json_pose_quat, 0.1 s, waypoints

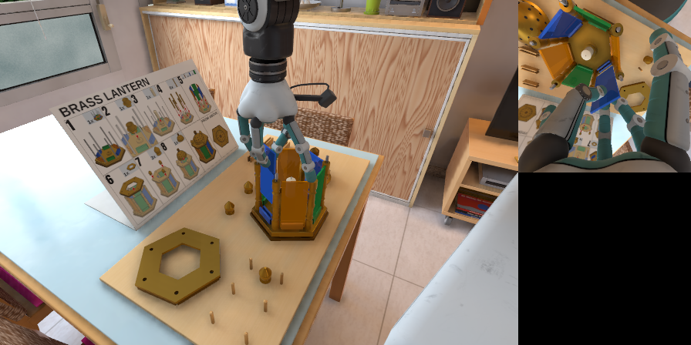R 499 16 191, -1 0 -100, 21 98 0, 3, tips 0 -8 146, 94 -30 143, 7 8 148, -6 8 147, -93 -31 143. Camera 146 329 488, 63 -52 -58, -64 -77 -1
{"arm": {"position": [0.499, 0.016, 0.191], "rotation": [0.006, -0.104, -0.995, -0.002], "gripper": 0.003, "thumb": [0.000, -0.008, 0.146], "index": [0.094, -0.030, 0.143], "middle": [0.007, 0.008, 0.148], "ring": [-0.006, 0.008, 0.147], "little": [-0.093, -0.031, 0.143]}}

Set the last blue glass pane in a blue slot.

{"arm": {"position": [0.499, 0.016, 0.178], "rotation": [0.004, -0.100, -0.995, -0.002], "gripper": 0.000, "thumb": [0.000, -0.003, 0.144], "index": [0.093, -0.030, 0.143], "middle": [0.003, 0.002, 0.144], "ring": [-0.001, 0.002, 0.143]}}
